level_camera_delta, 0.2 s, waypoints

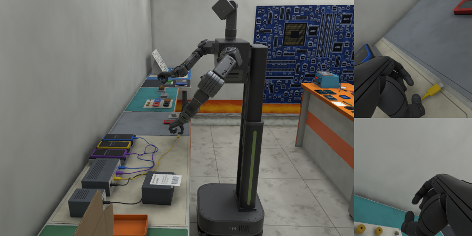R -128 483 2113, -50 84 22, -72 -54 44, 7, tips 15 25 91, 15 53 92, 6 37 62, -8 34 55, -18 33 50. L -8 654 1515, 4 99 11, 95 0 -31, 9, tips 14 -24 90, 15 -55 92, 5 -37 62, -8 -33 55, -18 -33 50. Base. Camera 681, 0 34 94, 100 1 0

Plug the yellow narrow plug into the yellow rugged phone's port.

R500500500500500500501t500500500i500500500m500500500l500500500 L504524507496501502500t501500500i500500500m500500499r500500500l500500500
